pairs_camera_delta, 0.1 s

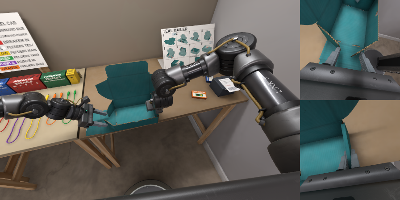R 26 42 698, -11 23 97, 97 -18 15, 9. L -239 102 651, 69 31 66, 25 74 -62, 60. Base. Camera 612, 0 -64 -77

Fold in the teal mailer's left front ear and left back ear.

R: position x=+0 y=+2 z=+0 rotation rx=+0.0 ry=-0.8 rz=-0.9 grip=-4 | L: position x=+21 y=-6 z=+8 rotation rx=+0.4 ry=-0.1 rz=-0.1 grip=+1 | base forward=+0 left=+0 turn_left=+0.0
